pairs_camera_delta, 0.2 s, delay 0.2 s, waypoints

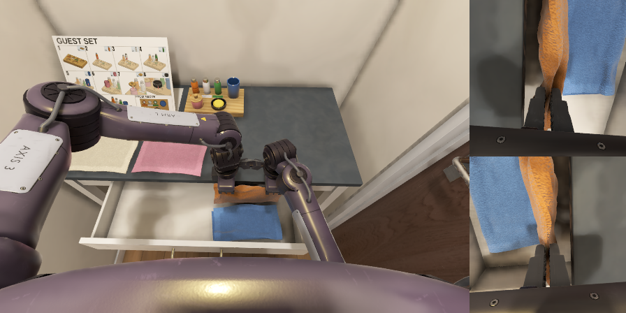R 116 106 724, 1 54 84, 3 -84 54, 4. L -23 104 727, 0 54 84, -3 84 -54, 6. Base. Head 0 57. Camera 1488, 0 -54 -84

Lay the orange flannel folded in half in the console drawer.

R: position x=+0 y=+24 z=+7 rotation rx=+0.1 ry=+0.0 rz=-0.1 grip=-4 | L: position x=-1 y=+22 z=+7 rotation rx=+0.2 ry=-0.1 rz=+0.1 grip=+1 | base forward=+0 left=+0 turn_left=+0.0 | head pan=+0.7 tilt=-0.1
